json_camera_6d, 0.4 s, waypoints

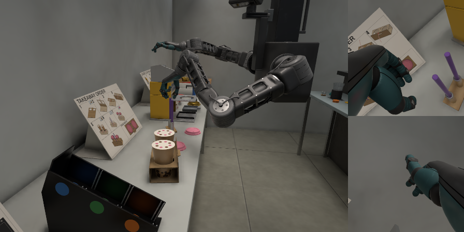R -83 -361 1402, -71 66 23, -70 -69 -18, 0, tips 54 105 72, 21 103 125, 0 88 123, -14 103 122. L -18 -104 1231, 1 96 29, 94 10 -34, 26, tips 16 -28 123, 23 -69 125, 6 -69 125, -10 -40 65. Camera 1246, 0 -95 -30
{"right": {"position": [-0.083, -0.361, 1.402], "rotation": [-0.039, 0.296, -0.954, -0.701, -0.688, -0.185], "gripper": 0.000, "thumb": [0.054, 0.105, 0.072], "index": [0.021, 0.103, 0.125], "middle": [0.000, 0.088, 0.123], "ring": [-0.014, 0.103, 0.122]}, "left": {"position": [-0.018, -0.104, 1.231], "rotation": [0.350, -0.276, 0.895, 0.937, 0.097, -0.337], "gripper": 0.026, "thumb": [0.016, -0.028, 0.123], "index": [0.023, -0.069, 0.125], "middle": [0.006, -0.069, 0.125], "ring": [-0.010, -0.040, 0.065]}}

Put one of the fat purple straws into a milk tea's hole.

{"right": {"position": [-0.083, -0.361, 1.402], "rotation": [-0.038, 0.296, -0.955, -0.701, -0.688, -0.185], "gripper": 0.000, "thumb": [0.055, 0.105, 0.073], "index": [0.021, 0.103, 0.125], "middle": [0.000, 0.089, 0.122], "ring": [-0.013, 0.103, 0.122]}, "left": {"position": [-0.014, -0.129, 1.278], "rotation": [0.383, -0.277, 0.881, 0.924, 0.112, -0.366], "gripper": 0.035, "thumb": [0.015, -0.022, 0.125], "index": [0.023, -0.072, 0.126], "middle": [0.006, -0.072, 0.126], "ring": [-0.010, -0.040, 0.066]}}
